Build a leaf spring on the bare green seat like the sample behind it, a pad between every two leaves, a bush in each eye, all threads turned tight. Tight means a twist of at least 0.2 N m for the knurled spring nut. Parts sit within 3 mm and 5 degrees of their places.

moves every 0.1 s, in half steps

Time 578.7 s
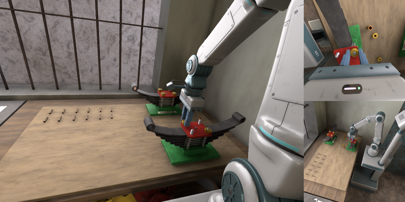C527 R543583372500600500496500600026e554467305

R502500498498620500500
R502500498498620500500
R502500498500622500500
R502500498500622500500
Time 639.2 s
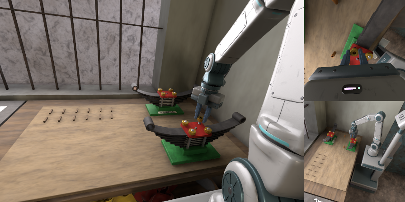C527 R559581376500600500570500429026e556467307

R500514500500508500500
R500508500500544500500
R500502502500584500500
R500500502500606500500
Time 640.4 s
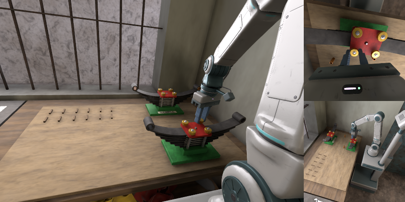C527 R560583376500600500409500459026e554467309

hold
R500500500500504500500
hold
R500500500500492500510
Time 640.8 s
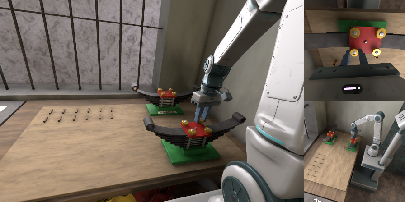C527 R560583376500600500407500463027e554467309

R500500500500454500508
R500500500500412500500
R500500500500386500500
R500500500500382500500
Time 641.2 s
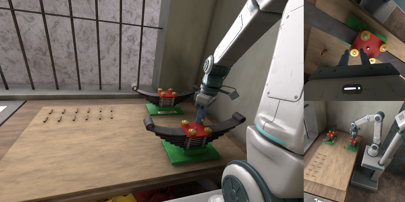C527 R560583376500600500445500416034e555467309

R500500500500382500500
R500500500500382500500
R500500500500380500500
R502500500500380500500e512500499
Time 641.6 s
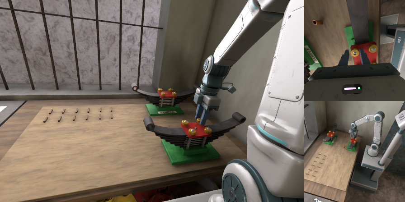C527 R560583377500600500525500403034e555467309

R500500500500380500500
R500500498500382500500
R500500498500382500500
R500498500500382500500
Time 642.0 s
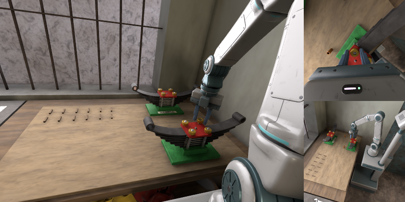C527 R560583376500600500589500454034e557467308

R502498500500380500500
R500500500500380500500
R500500500500382500500
R500500500500382500500
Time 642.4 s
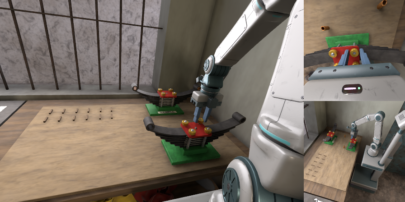C527 R560582376500600500594500535034e558467308

R500500500500380500500
R500500498500380500500
R500500500500382500500
R500500500500382500500
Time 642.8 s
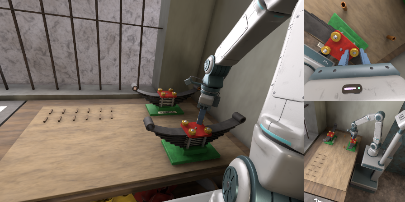C527 R560582376500600500537500593034e559467308

R500500500500380500500
R502500500500380500500
R500500500500382500500
R500500500500382500500
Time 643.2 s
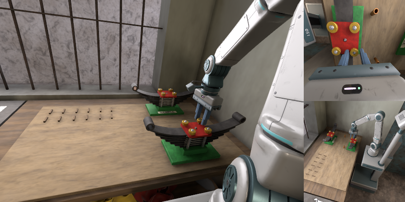C527 R560582376500600500455500590034e560468308

R500500498500380500500
R500500498500388500500e512500497
R500500500500428500500
R500500500500472500487
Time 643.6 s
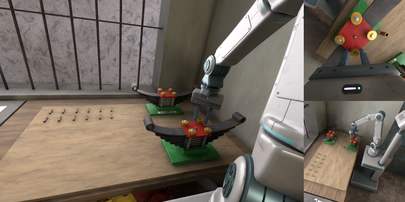C527 R560583376500600500411500546031e562468308

hold
R500498500502510500500
R500498500500548500500
R500498500500590500494
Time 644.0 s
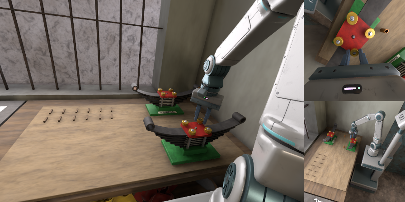C527 R560583376500600500422500563026e561468308

R500498500500614500500
R500498500500618500500
R500498500500618500500
R500498500500620500500
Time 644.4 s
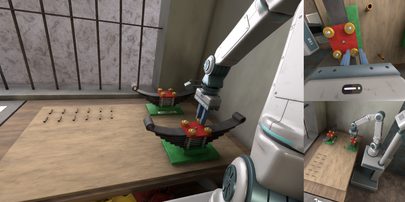C527 R560583376500600500494500600026e560468308

R500498500500620500500
R500498500500618500500
R500498500500618500500
R500498500500620500500
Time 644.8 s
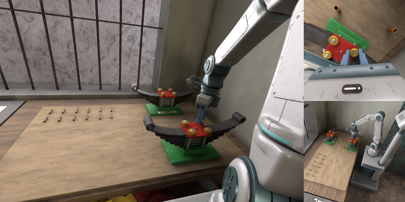C527 R560583376500600500570500571026e559468308

R500498500500620500500
R500498500500618500500
R500498500500618500500
R500498500500618500500
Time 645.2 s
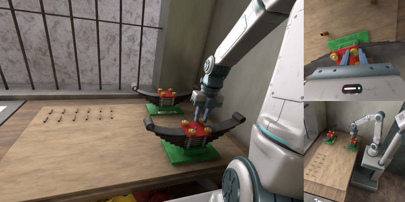C527 R560583376500600500600500496026e558467308

R500498500500620500500
R500498500500620500500
R500498500500618500500
R500498500500618500500
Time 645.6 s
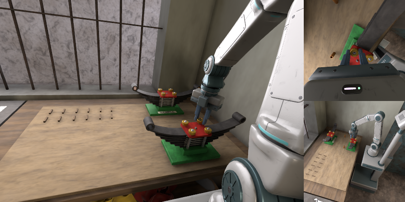C527 R560583376500600500564500423026e557467308

R500498500500618500500
R500498500500620500500
R500498500500620500500
R500498500500620500500
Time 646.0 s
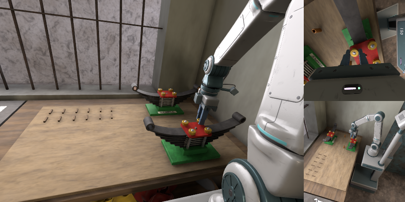C527 R560583376500600500485500401026e556467308

R500498500500618500500
R500498500500618500500
R500498500500618500500
R500498500500612500500
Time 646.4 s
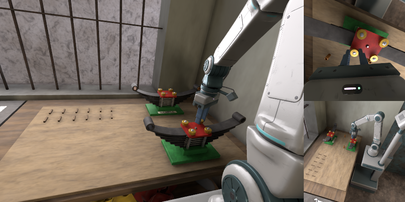C527 R560583376500600500417500444026e555468308

R500498500500572500500
R500498500500530500500
hold
hold
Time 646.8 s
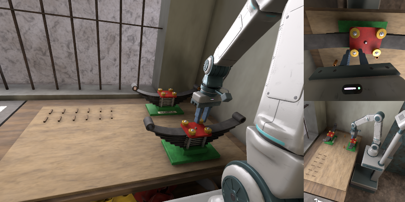C527 R560583376501600500407500464026e554468308

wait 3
R500496500
hold
hold
R500496500500454500510
R500496500500406500508
R500498498500382500500
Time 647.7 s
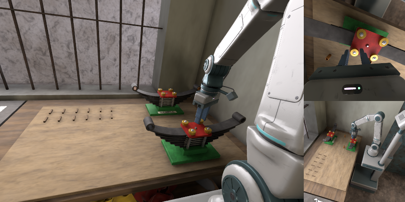C527 R560582376501600500429501430034e555467308

R500500500500382500500
R500500500500382500500
R500500500500380500500
R500500500498380500500
